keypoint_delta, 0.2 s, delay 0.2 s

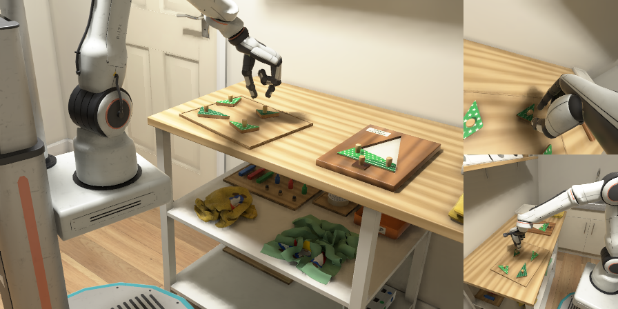R 103 545 1562, 1 100 0, 98 -1 18, 10, tips 22 44 177, 22 89 178, 9 62 105, -14 57 93, -30 56 85. Camera 639, 1 44 90, 100 -1 0

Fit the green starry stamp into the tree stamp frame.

R428502585504500510494500488t500500500i500500500m500500500r500500500l501500500
